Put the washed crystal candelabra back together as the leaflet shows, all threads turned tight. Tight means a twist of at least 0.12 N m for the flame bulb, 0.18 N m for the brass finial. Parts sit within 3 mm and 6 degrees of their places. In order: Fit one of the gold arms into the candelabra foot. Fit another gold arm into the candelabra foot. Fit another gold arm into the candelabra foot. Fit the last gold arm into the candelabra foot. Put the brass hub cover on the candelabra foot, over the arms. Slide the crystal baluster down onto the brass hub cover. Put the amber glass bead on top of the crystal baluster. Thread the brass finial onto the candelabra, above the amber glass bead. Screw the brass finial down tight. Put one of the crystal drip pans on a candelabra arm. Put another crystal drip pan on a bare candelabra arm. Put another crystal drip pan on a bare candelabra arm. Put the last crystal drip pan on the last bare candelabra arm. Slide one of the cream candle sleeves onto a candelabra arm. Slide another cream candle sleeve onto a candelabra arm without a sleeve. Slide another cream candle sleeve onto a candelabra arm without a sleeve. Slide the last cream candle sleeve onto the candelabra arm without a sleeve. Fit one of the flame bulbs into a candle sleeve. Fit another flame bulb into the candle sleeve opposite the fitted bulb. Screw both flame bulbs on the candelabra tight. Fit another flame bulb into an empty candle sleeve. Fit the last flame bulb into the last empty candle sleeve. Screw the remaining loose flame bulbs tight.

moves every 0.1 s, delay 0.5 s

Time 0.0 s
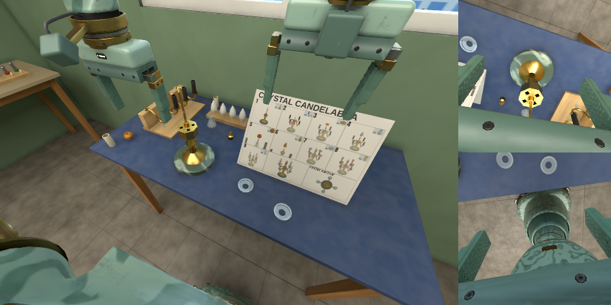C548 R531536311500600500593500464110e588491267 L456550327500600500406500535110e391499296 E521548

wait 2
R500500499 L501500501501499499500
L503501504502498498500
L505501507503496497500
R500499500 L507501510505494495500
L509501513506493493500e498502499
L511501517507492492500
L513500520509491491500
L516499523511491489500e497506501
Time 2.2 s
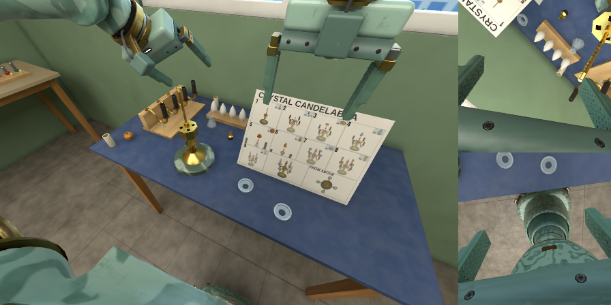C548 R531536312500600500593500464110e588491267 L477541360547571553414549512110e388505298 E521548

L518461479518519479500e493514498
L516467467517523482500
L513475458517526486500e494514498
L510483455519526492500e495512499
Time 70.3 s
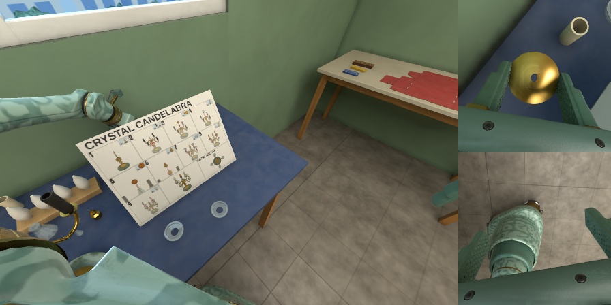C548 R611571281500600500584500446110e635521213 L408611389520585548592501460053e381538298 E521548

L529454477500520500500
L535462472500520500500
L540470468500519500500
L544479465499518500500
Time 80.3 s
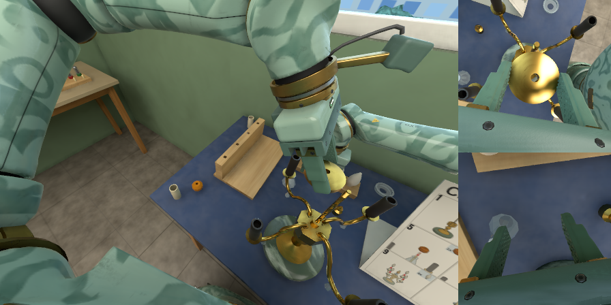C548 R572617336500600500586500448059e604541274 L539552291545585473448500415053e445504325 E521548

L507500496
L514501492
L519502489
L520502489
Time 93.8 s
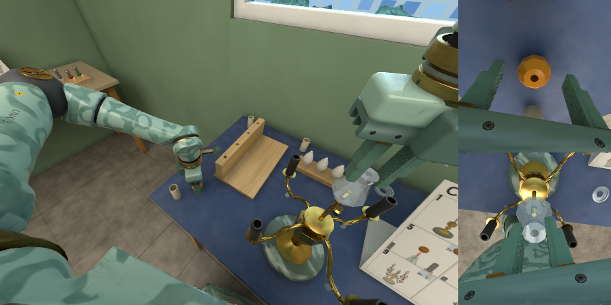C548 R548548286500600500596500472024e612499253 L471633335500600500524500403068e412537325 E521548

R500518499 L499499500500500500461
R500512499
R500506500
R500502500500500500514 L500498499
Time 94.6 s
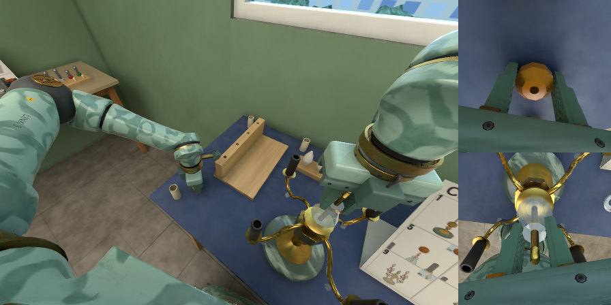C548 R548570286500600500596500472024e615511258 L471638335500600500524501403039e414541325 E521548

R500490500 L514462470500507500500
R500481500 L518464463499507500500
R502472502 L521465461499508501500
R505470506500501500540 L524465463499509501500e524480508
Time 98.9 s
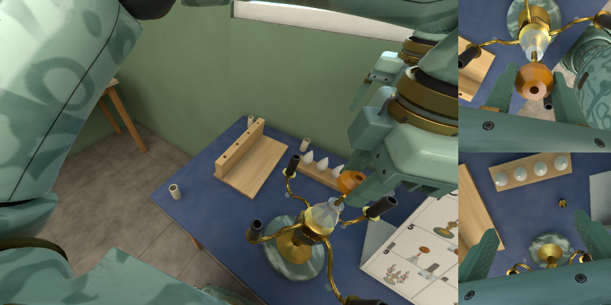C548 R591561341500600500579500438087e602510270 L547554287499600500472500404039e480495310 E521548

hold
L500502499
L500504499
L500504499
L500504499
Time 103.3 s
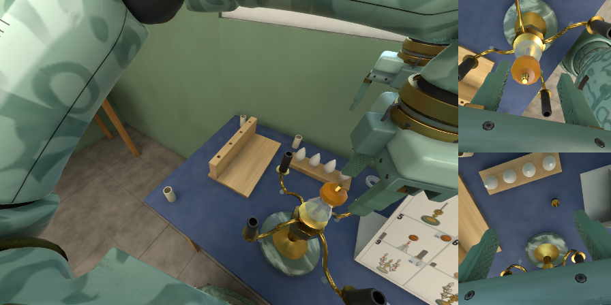C548 R591561341500600500579500438087e602510270 L548555286500600500472500404056e480496310 E521548

B495518422
B495519418
B495519417
B495519415
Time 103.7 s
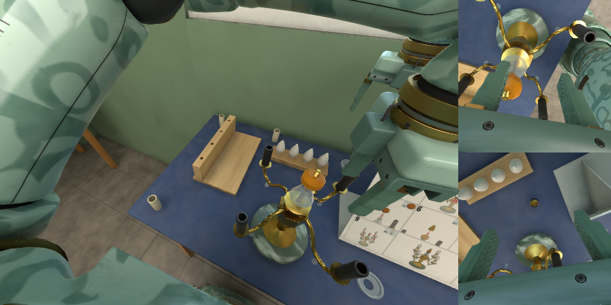C548 R591561341500600500579500438087e603510269 L548555286500600500472500404056e481496310 E521548

B495519415
B495520413
B495520416
B495519417
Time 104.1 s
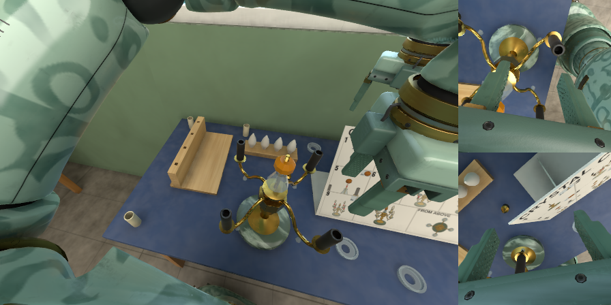C548 R591560341500600500579500438087e603510270 L548555286500600500472500404056e481496310 E521548

B495518421
B495517425
B495516429
B496515435
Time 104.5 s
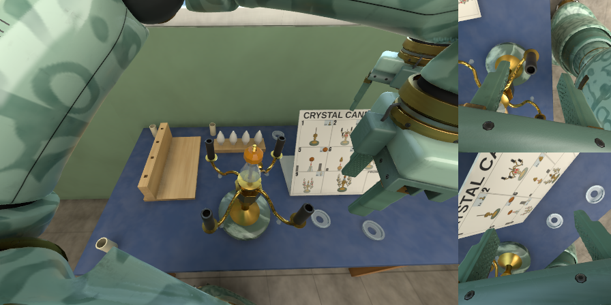C548 R591561341500600500579500438087e603510270 L548555286500600500472500404056e481496310 E521548

B496514441
B497512448
B497510454
B497508463
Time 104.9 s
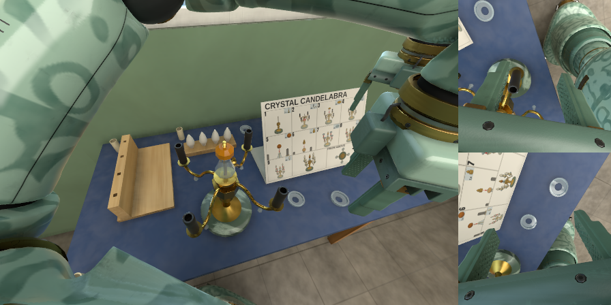C548 R591561341500600500579500438087e603510269 L548555286500600500472500404056e481496310 E521548

B498507471
B499505480
B499503489
hold
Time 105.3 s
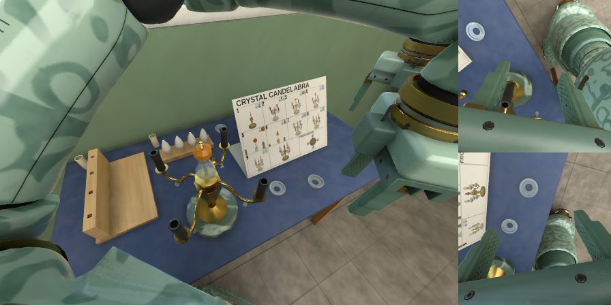C548 R591561341500600500579500438087e603510270 L548555286500600500472500404056e481496310 E521548

hold
hold
hold
L497492504500494500500
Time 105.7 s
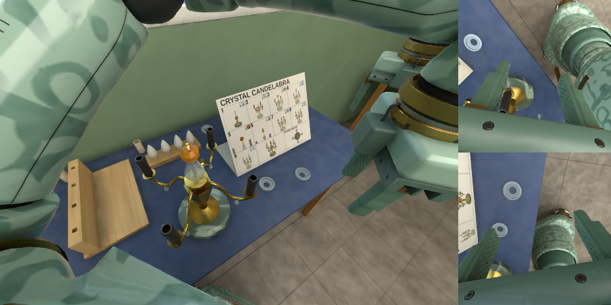C548 R591560341500600500579500438087e603510270 L548555286500600500472500404056e481496310 E521548

L493486510500487500500
L484491523500481500500
L475502535500478500500
L470509543500477500500
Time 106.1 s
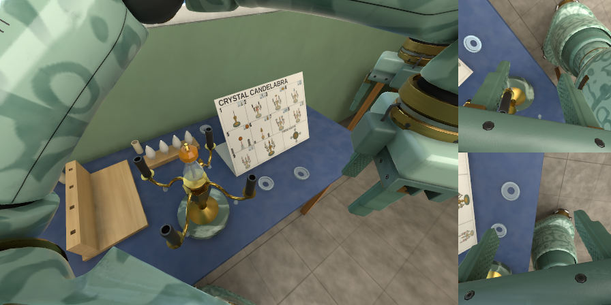C548 R591561341500600500579500438087e603510270 L548555286500600500472500404056e481496310 E521548

L470511545500477500500
L471511544501477500500
L471511543501477501500
L470512544500478501500
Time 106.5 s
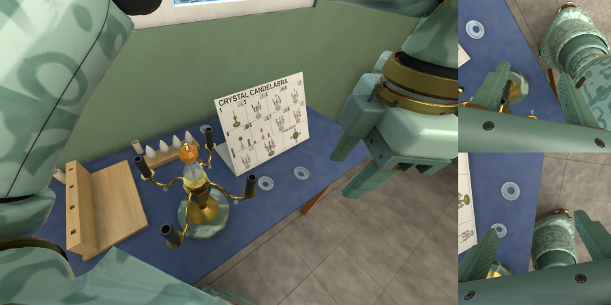C548 R591560341500600500579500438087e603510270 L544552293500600500492500400056e476494312 E521548

L470512544500479500500
L469511543501480500500
L468510542501481500500
L466511541500480500500
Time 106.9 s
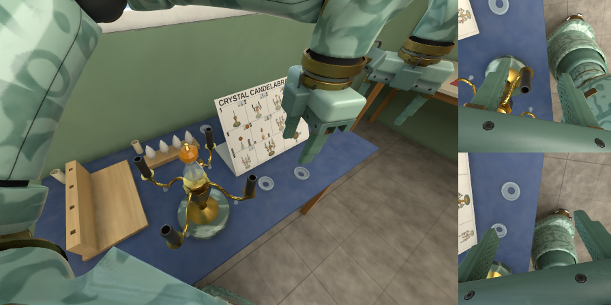C548 R591561341500600500579500438087e603510269 L531557312501600500525500403056e461497319 E521548

L465511540500478501500
L464511537500476501500
L461511535501474500500
L458511531501472500500
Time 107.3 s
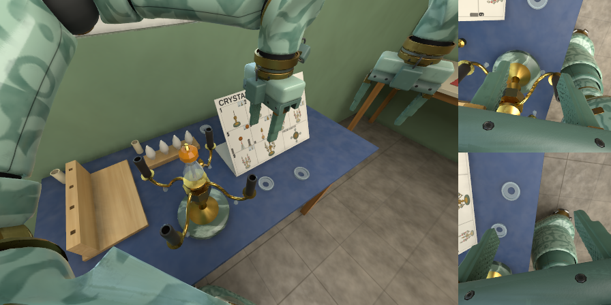C548 R591561341500600500579500438087e603510269 L518562330500600500553500415056e448501323 E521548

L455512527501470500500
L454516522500469501500
L455521518500469501500
L463531513500470500500
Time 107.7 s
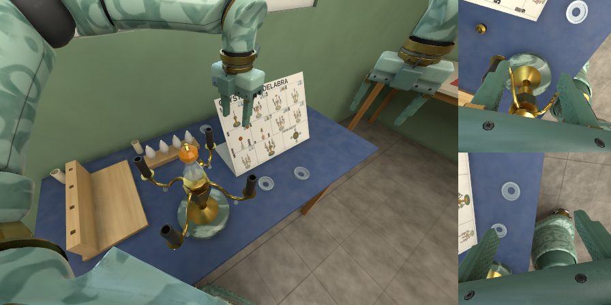C548 R591561341500600500579500438087e603510269 L503567346500600499578500437056e436506325 E521548

L471540510500471500500
L481548507500473501500
L488552504501475501500
L495553502501477500500
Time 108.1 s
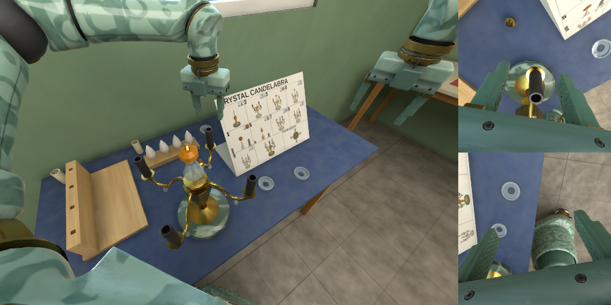C548 R591560341500600500579500438087e603510269 L484573357500600500597500477056e422511324 E521548

L499553500500478500500
L500554500500477500500e507526505
L501550500501478500500
L501539499501483499500
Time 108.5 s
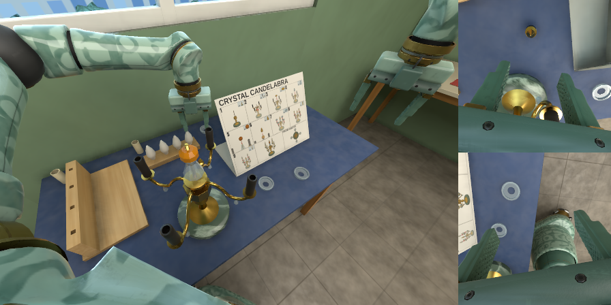C548 R591560341500600500579500438087e603510269 L473591361500600500598500518056e413521323 E521548

L501526499500488499500
L500514500
L500506500501497500500
hold
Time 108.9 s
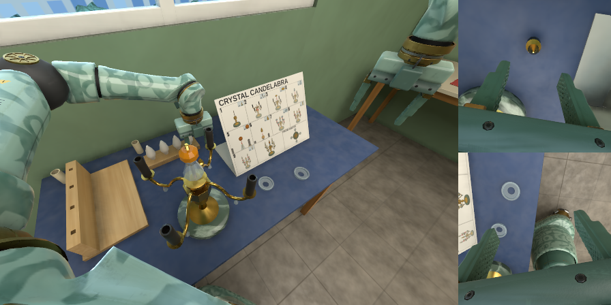C548 R591561341500600500579500438087e603510269 L472614361499600500587501549056e415532325 E521548

L501500499
hold
hold
hold
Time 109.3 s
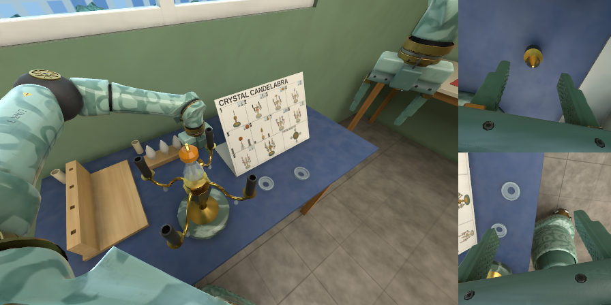C548 R591561341500600500579500438087e603510270 L472624361500600500579500561056e416539326 E521548

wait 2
L500499500
L501499500
hold
L500499499
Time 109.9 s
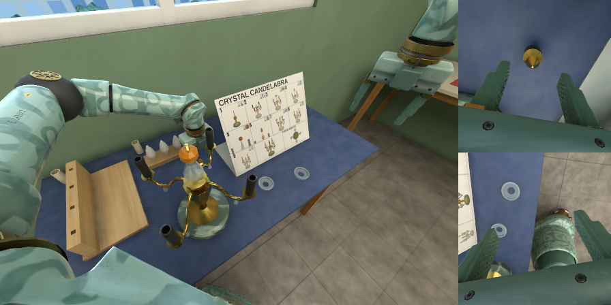C548 R591561341500600500579500438087e603510270 L472624361500600500578500562056e416540326 E521548

hold
L499500500
L497507500
L495515499
L495521499
L497524500
L500523500
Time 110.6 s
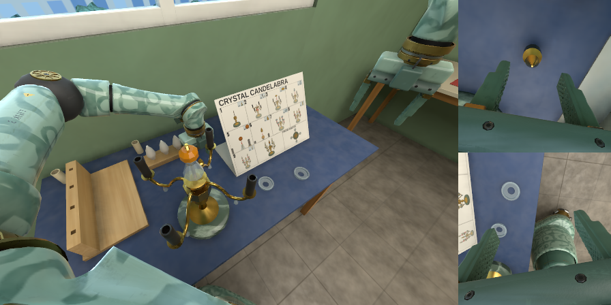C548 R591561341500600500579500438087e603510270 L472624361500600500578500562056e417540326 E521548

L500520500500500500500
L500512499
hold
hold
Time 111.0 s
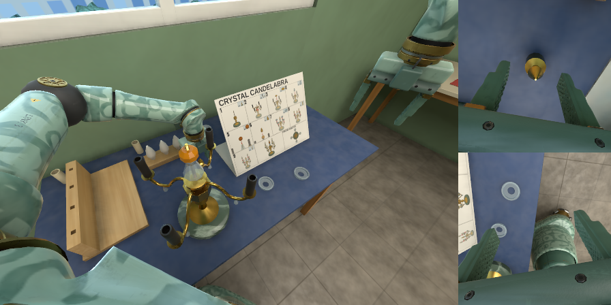C548 R591561341500600500579500438087e603510270 L471631361500600500578500562056e417543326 E521548

hold
L500499500500500500460
L500500500500500500460
L500500500500500500460
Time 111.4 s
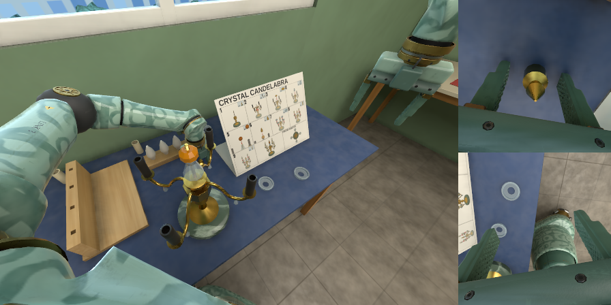C548 R591561341500600500579500438087e603510269 L471638361500600500578500562056e419547326 E521548

L500499499500500500475
hold
hold
hold
hold
